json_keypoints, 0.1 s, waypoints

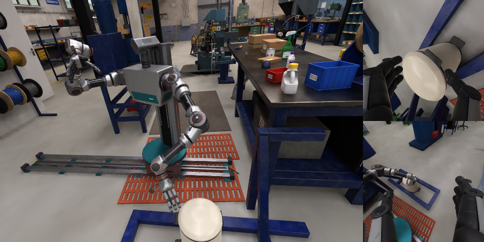R 507 -18 1115, 35 75 -56, 89 -45 -4, 126, tips 0 -75 145, 23 74 147, 0 74 147, -23 74 147. L 550 523 441, 28 55 -79, -45 -65 -61, 90, tips 0 55 145, 23 -52 147, 0 -52 147, -23 -52 147. Base. Camera 1020 974 1327, -71 -51 -49, -55 83 -8
{"right": {"points": [464.5, -107.8, 1182.2, 441.4, 15.0, 1118.0, 572.1, -50.2, 1112.5], "thumb": [0.0, -75.3, 145.1], "index": [23.0, 73.6, 146.7], "middle": [0.0, 73.6, 146.7], "ring": [-23.0, 73.6, 146.7]}, "left": {"points": [516.3, 456.6, 535.6, 525.1, 487.3, 407.6, 574.7, 558.1, 474.9], "thumb": [0.0, 54.8, 145.2], "index": [23.0, -52.5, 146.9], "middle": [0.0, -52.5, 146.9], "ring": [-23.0, -52.4, 146.9]}, "base": [0.0, 0.0, 0.000]}

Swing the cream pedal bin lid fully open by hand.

{"right": {"points": [464.7, -107.8, 1182.1, 441.5, 15.0, 1117.9, 572.2, -50.1, 1112.4]}, "left": {"points": [519.6, 461.7, 492.7, 529.0, 491.9, 364.6, 578.6, 562.9, 431.9], "thumb": [0.0, 54.9, 145.2], "index": [23.0, -52.6, 146.9], "middle": [0.0, -52.6, 146.9], "ring": [-23.0, -52.6, 146.9]}, "base": [-0.1, 0.0, 0.000]}
